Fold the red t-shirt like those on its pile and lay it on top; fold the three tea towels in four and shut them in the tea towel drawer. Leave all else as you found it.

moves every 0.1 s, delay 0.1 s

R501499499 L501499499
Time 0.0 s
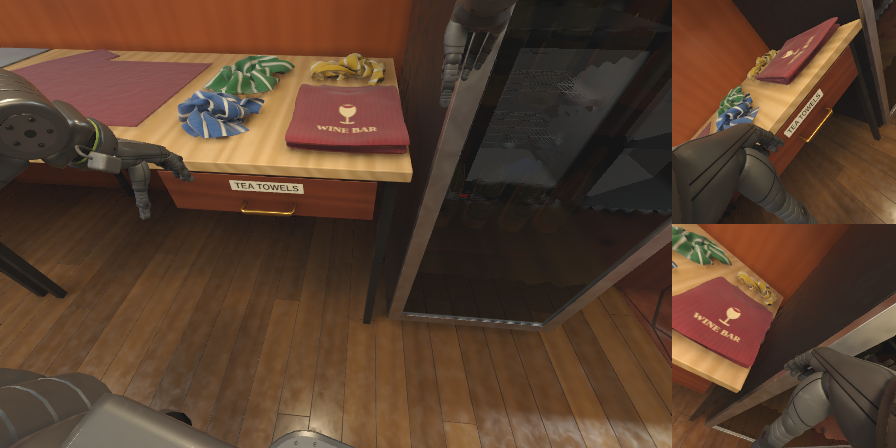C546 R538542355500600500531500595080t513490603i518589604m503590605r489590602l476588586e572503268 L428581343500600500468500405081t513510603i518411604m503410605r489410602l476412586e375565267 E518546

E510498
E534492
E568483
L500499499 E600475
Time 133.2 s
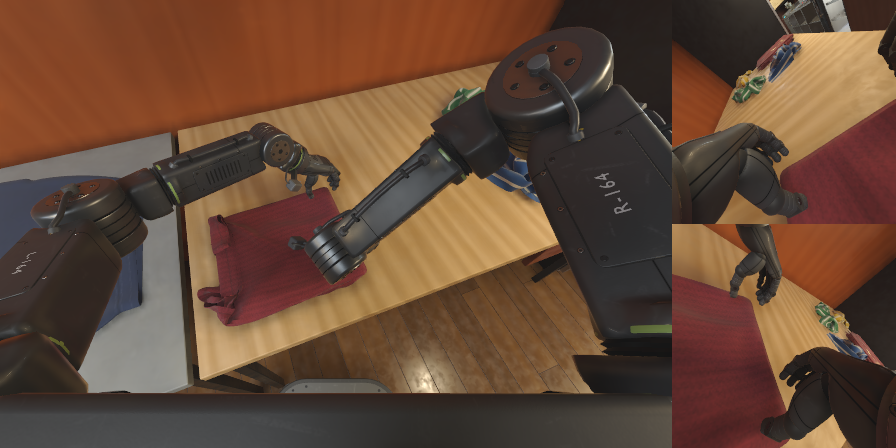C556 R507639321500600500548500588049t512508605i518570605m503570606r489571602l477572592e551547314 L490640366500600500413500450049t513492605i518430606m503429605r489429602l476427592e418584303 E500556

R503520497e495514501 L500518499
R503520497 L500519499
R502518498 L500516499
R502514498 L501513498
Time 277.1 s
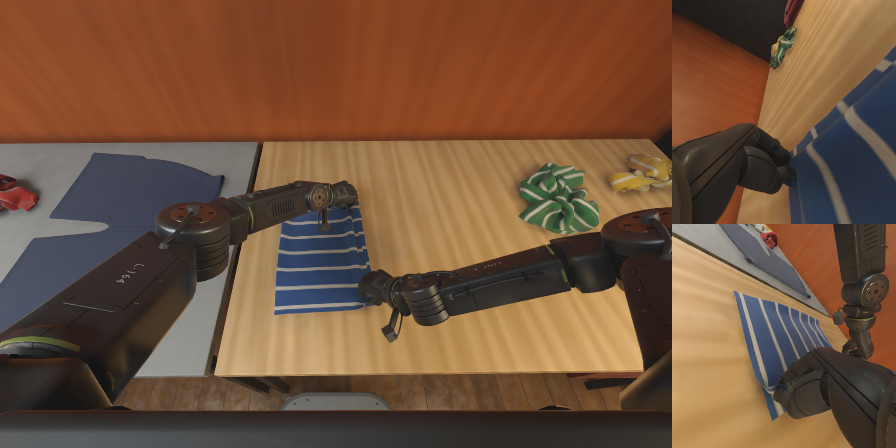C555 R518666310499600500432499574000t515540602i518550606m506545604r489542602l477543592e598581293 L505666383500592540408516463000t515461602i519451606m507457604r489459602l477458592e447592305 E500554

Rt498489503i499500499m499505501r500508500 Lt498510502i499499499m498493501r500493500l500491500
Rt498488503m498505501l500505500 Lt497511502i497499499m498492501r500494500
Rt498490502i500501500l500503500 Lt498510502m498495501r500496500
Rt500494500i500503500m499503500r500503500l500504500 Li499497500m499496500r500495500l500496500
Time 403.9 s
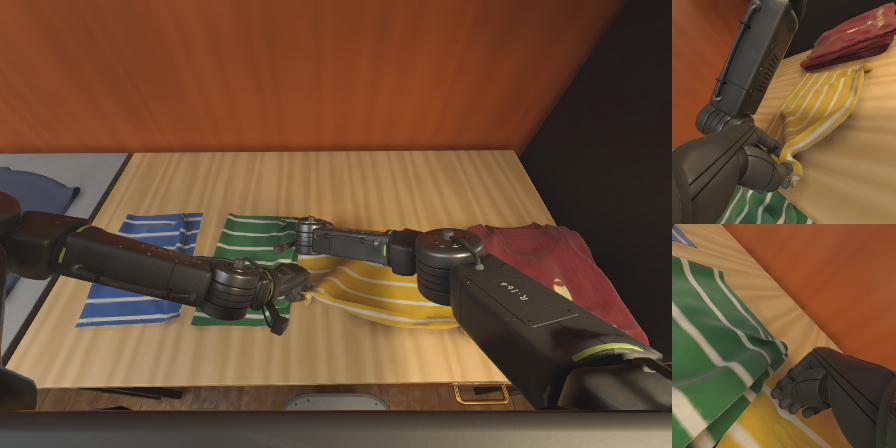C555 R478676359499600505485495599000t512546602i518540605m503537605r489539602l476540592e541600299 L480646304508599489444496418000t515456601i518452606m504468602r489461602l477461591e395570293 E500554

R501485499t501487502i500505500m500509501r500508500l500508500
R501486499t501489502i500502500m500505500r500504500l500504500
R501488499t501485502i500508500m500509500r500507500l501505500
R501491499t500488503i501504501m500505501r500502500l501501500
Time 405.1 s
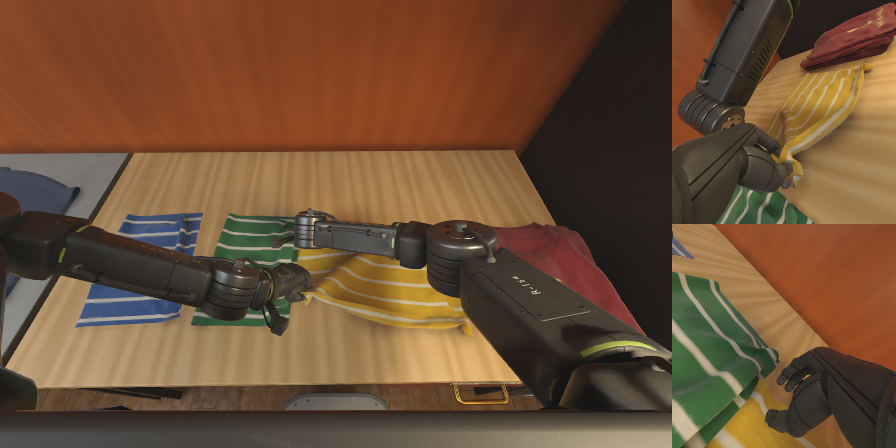C555 R478670359499600505485495599031t512517604i518561606m503561605r489561602l477563591e545598301 L480646304508599489444496418000t515456601i518452606m504468602r489461602l477461591e395570293 E500554

Rt501497500i500504500m500503500r500503500l500504500
Rm500503500r500503500l500503500
Rt500498500
hold
hold
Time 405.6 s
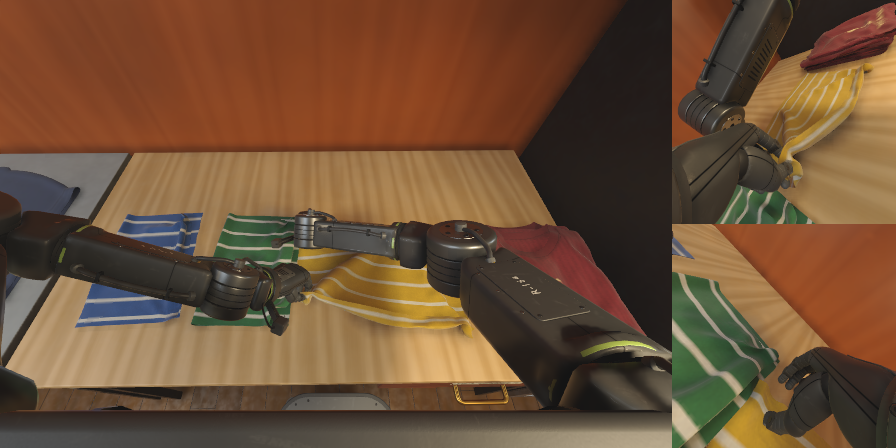C555 R478670359499600505485495599038t513514604i518565606m503565605r489565602l477567592e545598301 L480646304508599489444496418000t515456601i518452606m504468602r489461602l477461591e395570293 E500554

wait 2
R501502495500500499500
R501504491
R500509489
R500512490
R501514492
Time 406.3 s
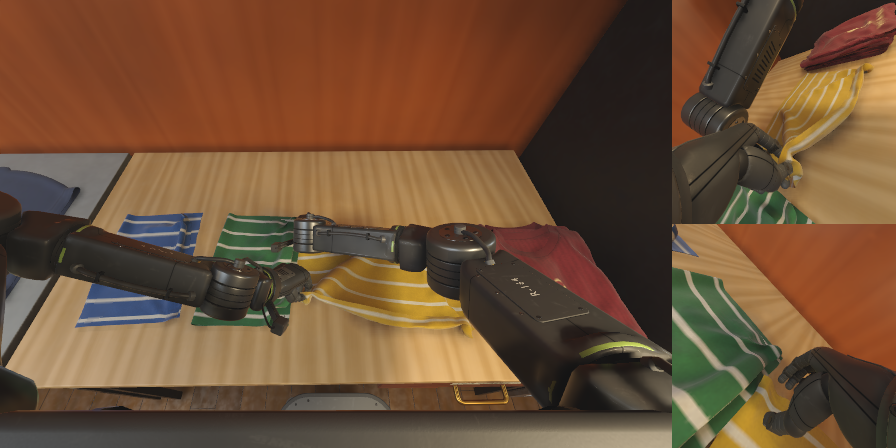C555 R478672356500600505485495599038t513514604i518565606m503565605r489565602l477567592e545599300 L480646304508599489444496418000t515456601i518452606m504468602r489461602l477461591e395570293 E500554

R501514495
R501510497
hold
hold
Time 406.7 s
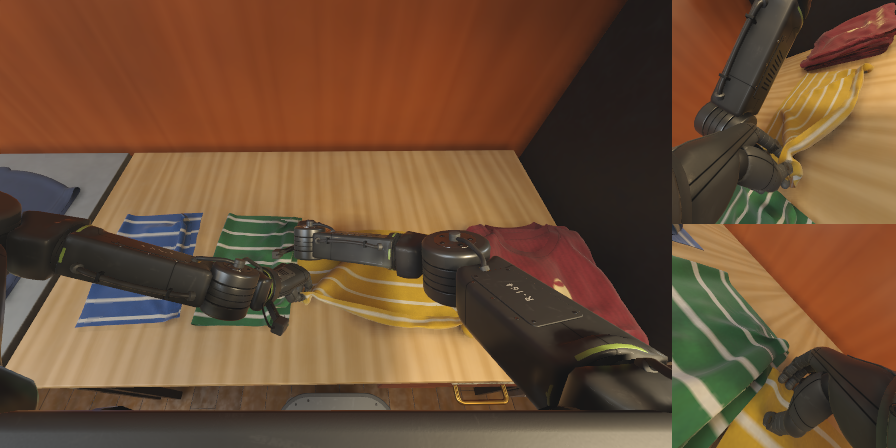C555 R478676355500600505485495599038t513514604i518565606m503565605r489565602l477567592e544601299 L480646304508599489444496418000t515456601i518452606m504468602r489461602l477461591e395570293 E500554

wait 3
R501500499
R501501499
R501502499
R501503499
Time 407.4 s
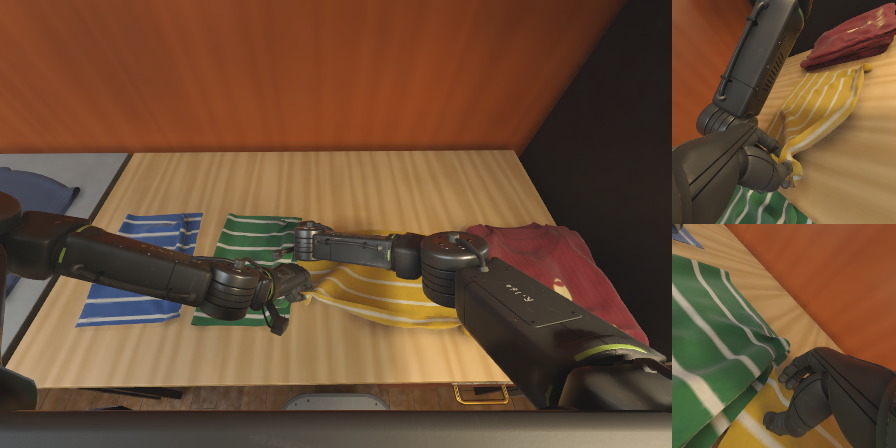C555 R478676355500600505485495599038t513514604i518565606m503565605r489565602l477567592e543601298 L480646304508599489444496418000t515456601i518452606m504468602r489461602l477461591e395570293 E500554

hold
R501503499
hold
hold
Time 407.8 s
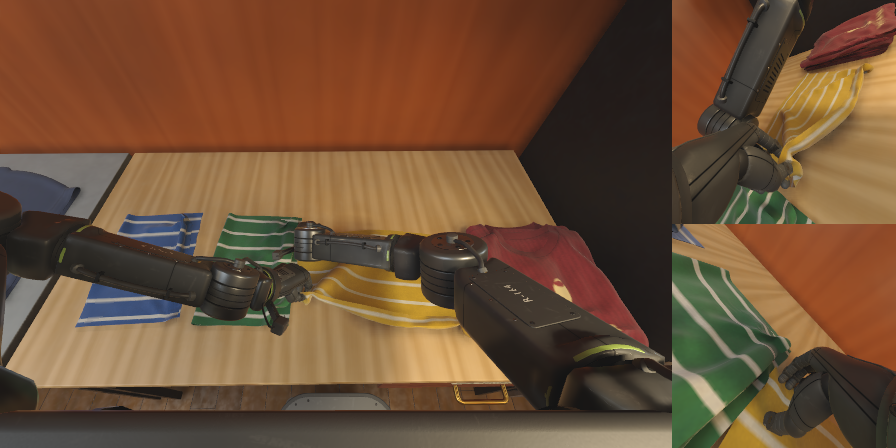C555 R478677355500600505485495599037t513515604i518565606m503565605r489565602l477567592e543602298 L480646304508599489444496418000t515456601i518452606m504468602r489461602l477461591e395570293 E500554

Rt500499501
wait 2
Rt501506500i500496500m500499500r500495500l500495500
R501502499t502520496i500488498m500495499r500494500l500493500
Rt503532489i500482495m500491498r500494500
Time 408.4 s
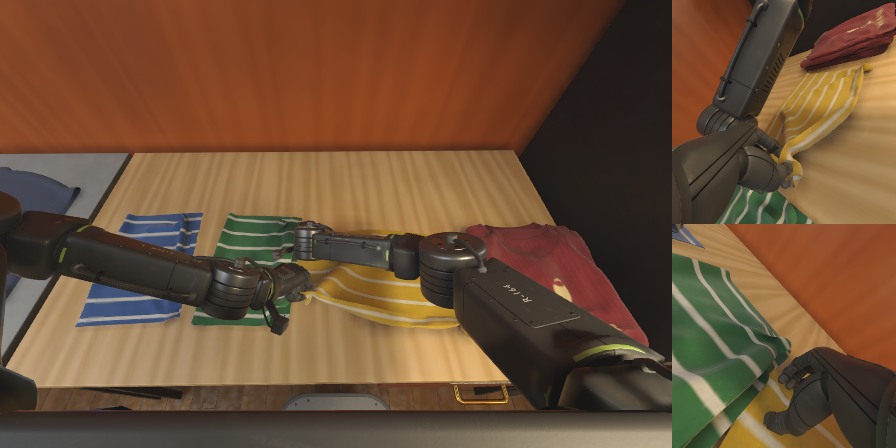C555 R478677356500600504485496599035t512516605i518563606m503564605r489562602l477564592e543602299 L480646304508599489444496418000t515456601i518452606m504468602r489461602l477461591e395570293 E500554

Rt503529490i500484496m500490498r500495500l500495500
Rt501512496i500492498m500493499r500494500l500494500
R501499499t498478507i500511503m500504502r500502500l500502500
hold
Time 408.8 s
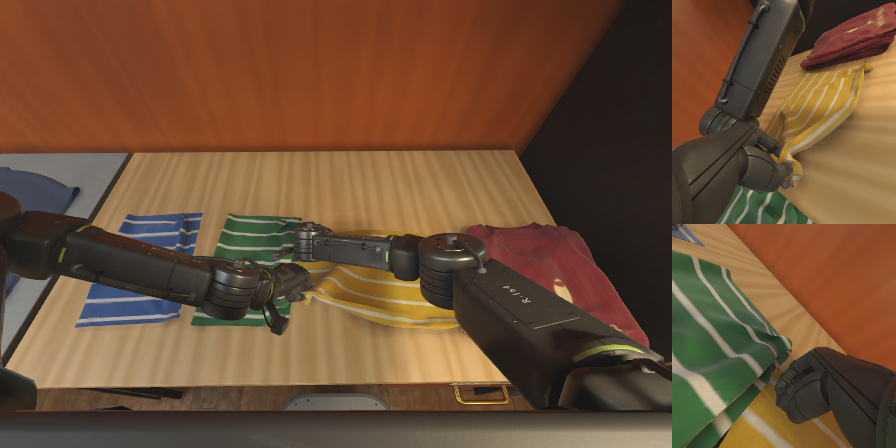C555 R478678355500600505485495599000t514541598i518549603m503554603r489555602l476557592e543602298 L480646304508599489444496418000t515456601i518452606m504468602r489461602l477461591e395570292 E500554

R501499499i500510502
Rt499489502i500506501m500503501
Rt500491501i500502500m500501500
Rt500491501
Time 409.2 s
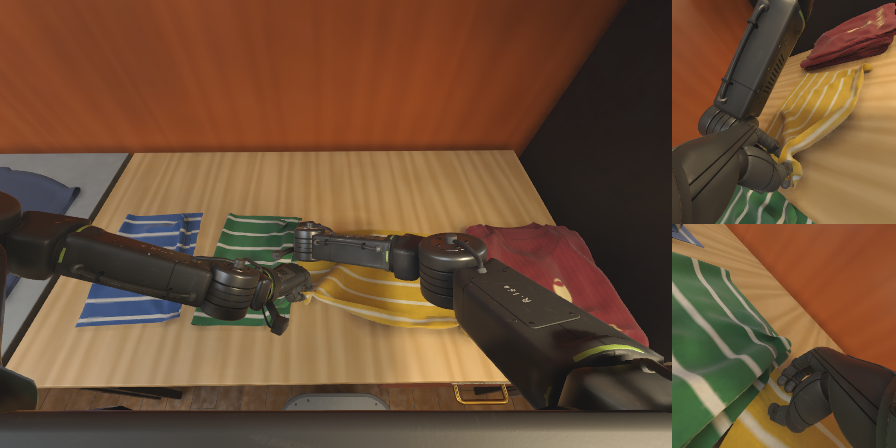C555 R478677355500600505485495599024t513523603i518560605m503560605r489560602l476561592e543602298 L480646304508599489444496418000t515456601i518452606m504468602r489461602l477461591e395570293 E500554

Rt500491502i500499500m500499500
Rt500497501i500498500m500498500r500497500l500498500
Rt500502501i500496500m500495500r500494500l500495500
Rt500503500i500495500m500495500
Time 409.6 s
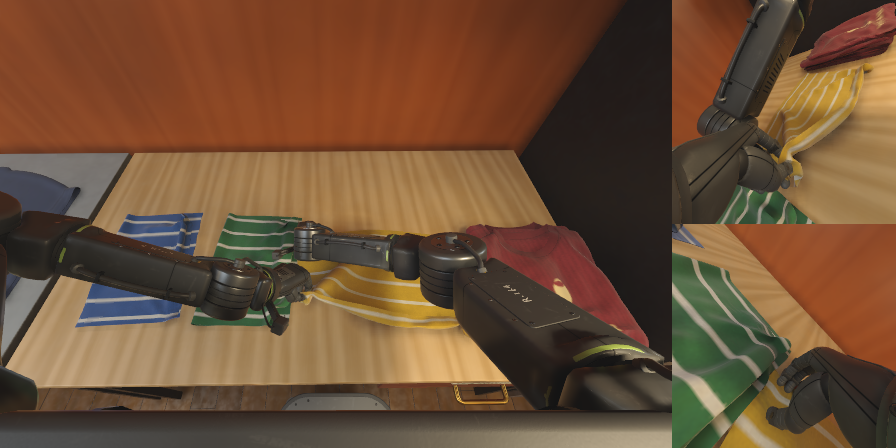C555 R478677355500600505485495599026t512520604i518559605m503559605r489558602l476560592e543602298 L480646304508599489444496418000t515456601i518452606m504468602r489461602l477461591e395570293 E500554

Rt500504500i500496500m500495500r500494500l501495500
Rt500504500i500496500m500495500r500494500l501495500
Rt500504500i500495500m500495500r500494500l500495500
R501503499t500504500m500495500r500494500l500495500
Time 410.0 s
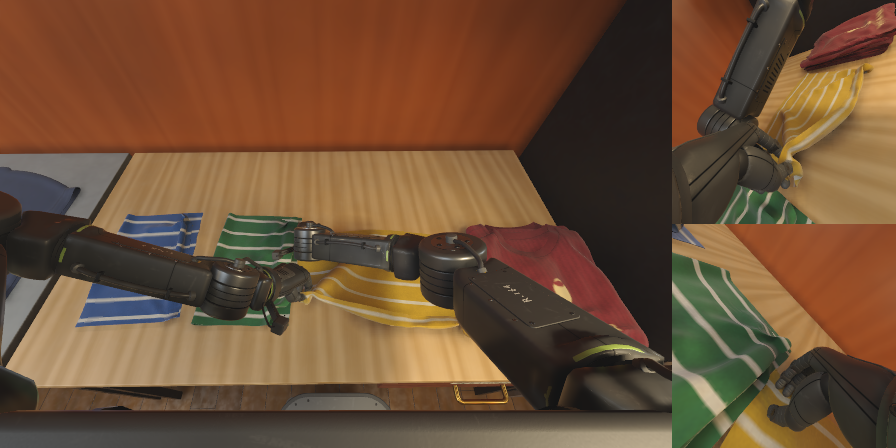C555 R478677355500600505485495599017t512523604i518554605m503552605r489551603l477554592e543602298 L480646304508599489444496418000t515456601i518452606m504468602r489461602l477461591e395570293 E500554

R501502499t501505500i500495500m500495500r500494500l500495500
Ri500495500m500495500r500494500l500495500
Rt501505500i500495500m500495500r500494499l500495500
Rt501505500i500495500m500494500r500494499l500495500
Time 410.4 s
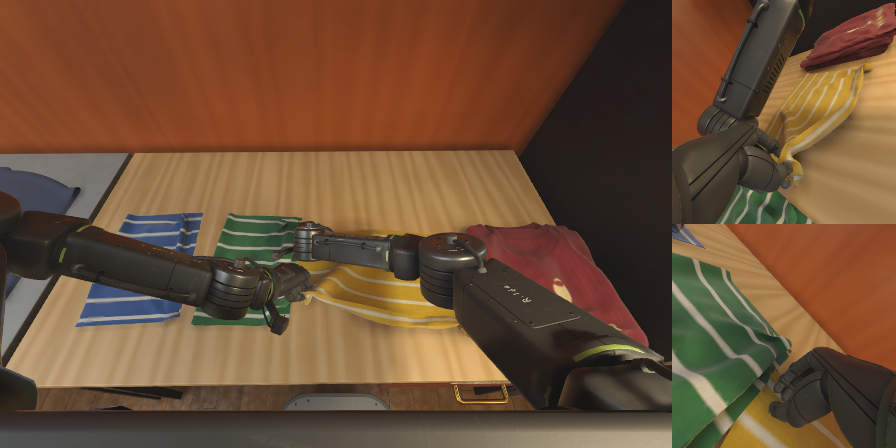C555 R477677355500600505485495599007t512527604i518548605m503546606r489543603l477547592e542602298 L480646304508599489444496418000t515456601i518452606m504468602r489461602l477461591e395570293 E500554

Rt500505500i500495500m500494500l500495500
Rt500506500i500495500m500494500l500495500
Rt500506500i500494499
Rt500507499i500495498m500497499
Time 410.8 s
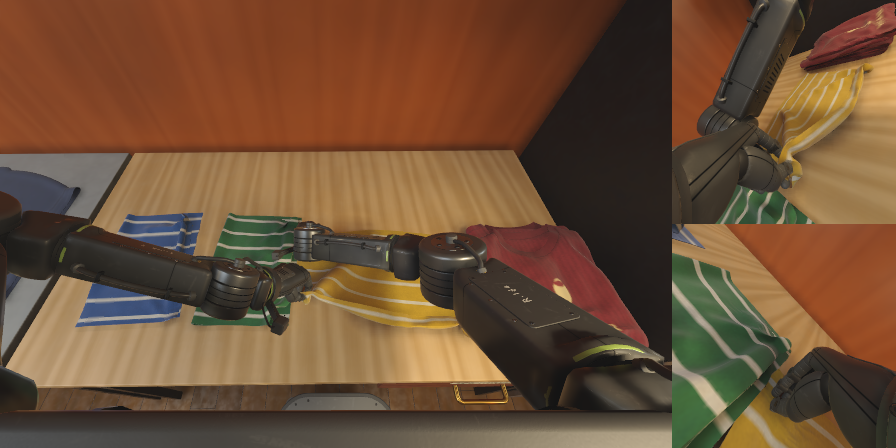C555 R477677355500600505485495599000t512531605i518542606m503540606r489538602l476541592e543602298 L480646304508599489444496418000t515456601i518452606m504468602r489461602l477461591e395570293 E500554

Rt501509497i499496498m500496498
R502502500t503525489i498488495m501492496
Rt506537477i497480489m502489493
Rt508540472i497476486m502489493
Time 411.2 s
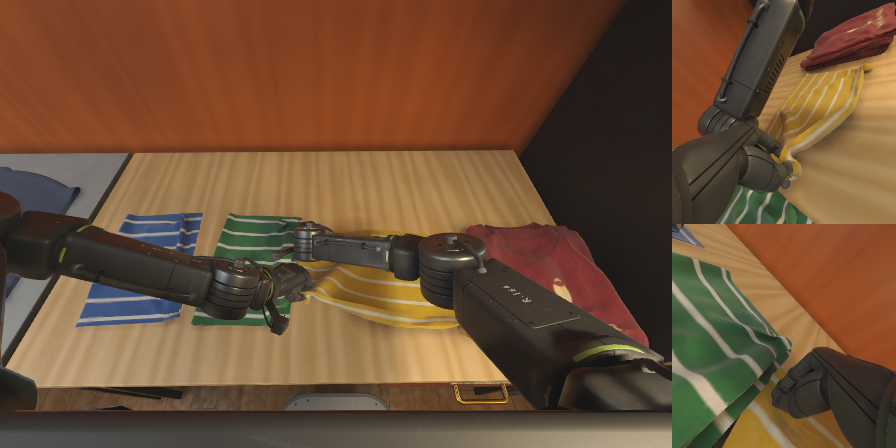C555 R478677355500600505485495599000t512537604i518540605m503537605r489538602l476540592e543602298 L480646304508599489444496418000t515456601i518452606m504468602r489461602l477461591e395570293 E500554

R501501499i496477486
Rt508534475m502489493
hold
Rt507532475
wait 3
Rt507531476
hold
R501499499
R501497499
R501495498t507531477
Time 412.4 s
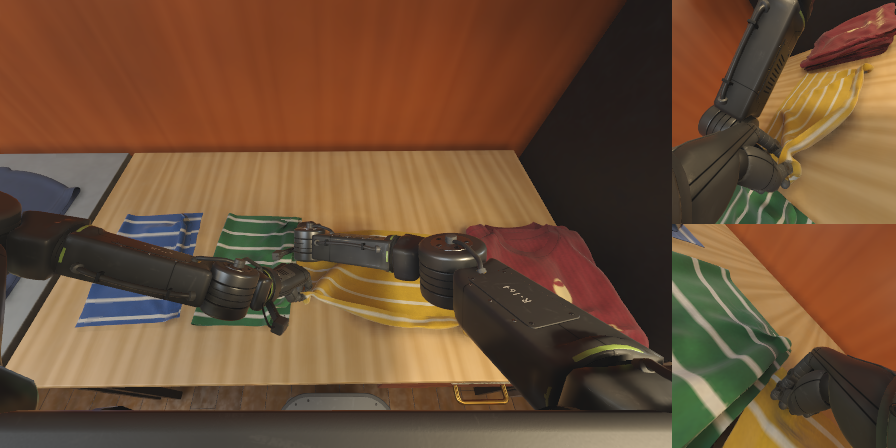C555 R478677355500600505485495599000t512543601i518539604m503537604r489538602l476540592e542602298 L480646304508599489444496418000t515456601i518452606m504468602r489461602l477461591e395570293 E500554

R501492498500500501500t506525483i497483490m501493495r500502501l500502500
R501490498t503511495i498492496m501498498
R502490499t501491502i500506500m499509500r500509501l500507500
Rt501489503i500506500m500506500r500505500
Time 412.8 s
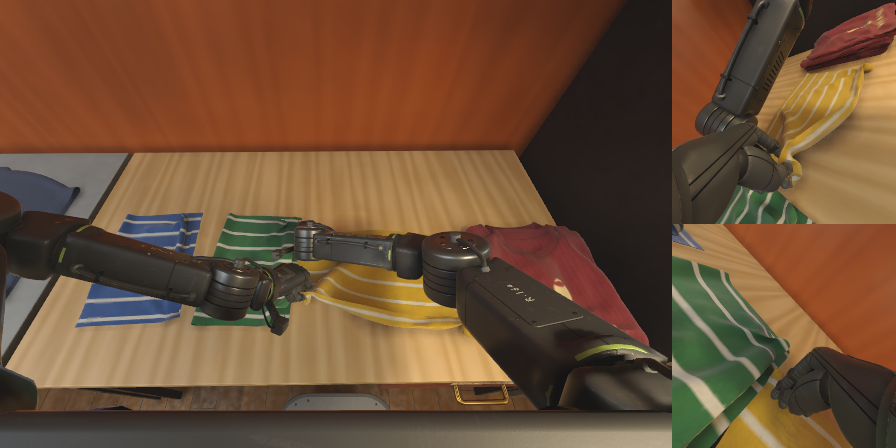C555 R478675355499600505485495599000t512543601i517540605m504538605r489540602l477541592e544601298 L480646304508599489444496418000t515456601i518452606m504468602r489461602l477461591e395570293 E500554

R501495499t501487503i501509501m500510501r500507500l500507500
Rt500481503i501511501m499510501r501507499l500508500
Rt500479503i501512501m499513502r500512500l500511500
Ri500508500m500511500r500509500
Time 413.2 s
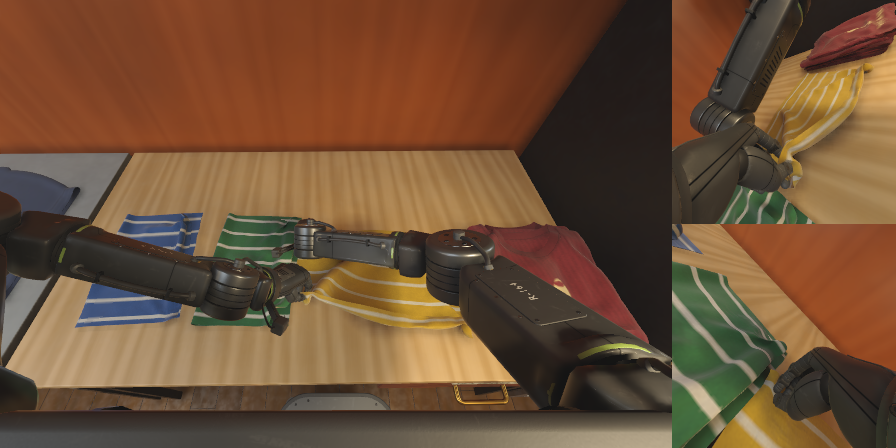C555 R478674355499600505485495599003t512533604i518550606m503547605r489548602l476550592e545601299 L480646304508599489444496418000t515456601i518452606m504468602r489461602l477461591e395570293 E500554

Rr500507500l500506500
Rt500499500m501503500r500503500
hold
Rt500499500m500501500r500501500l500502500
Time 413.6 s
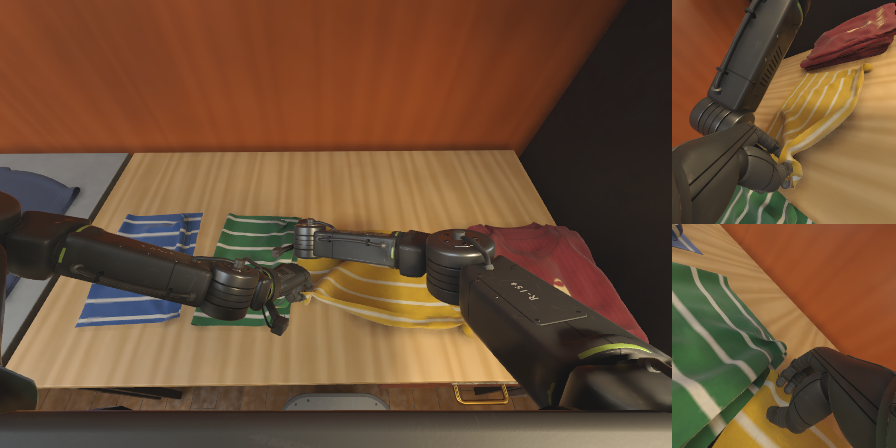C555 R478674355499600505485495599024t512521604i518558606m503558605r489558602l476559592e545601299 L480646304508599489444496418000t515456601i518452606m504468602r489461602l477461591e395570293 E500554

Rt500497500i500503500m500504500r500503500l500504500
Rr500503500
hold
hold
R501501499t501496500i500504500m500503500r500504500l501504500
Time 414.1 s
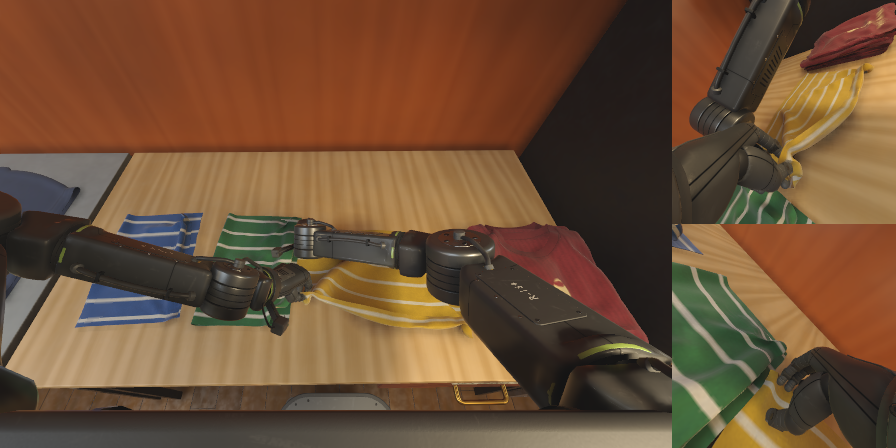C555 R478674355499600505485495599030t512518604i518561606m503561605r489561602l476563592e545601299 L480646304508599489444496418000t515456601i518452606m504468602r489461602l477461591e395570293 E500554

R501502499m500503500
R501504499
R501506499t500498500l500501500
R501507499
